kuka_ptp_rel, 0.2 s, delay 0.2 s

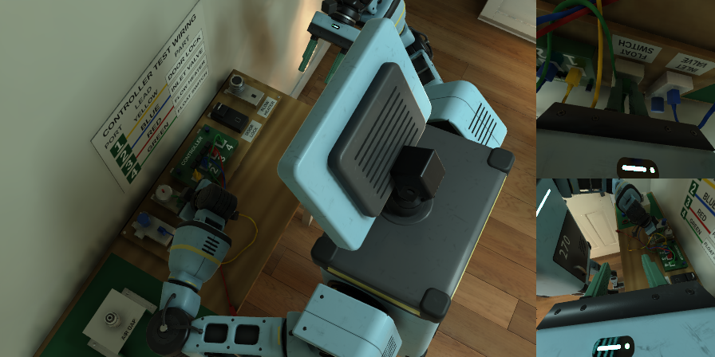R joints 50 49 4 122 -58 98 -24, 324 -237 363, 0 85 -52, 100 0 -1, 55. L joints 79 31 -89 109 -146 81 -97, 505 102 61, 58 0 -82, -1 100 -1, 13. Torso joints 504. Base. Camera 73 425 1421, 19 -34 -92, -87 -50 1

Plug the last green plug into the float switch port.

R: PTP_REL {A1 0.78, A2 -0.98, A3 -2.39, A4 0.67, A5 -1.20, A6 -0.41, A7 0.14}
L: PTP_REL {A1 0.00, A2 0.00, A3 0.03, A4 -0.22, A5 0.09, A6 -0.18, A7 -0.15}
L: GRIP(34.0)
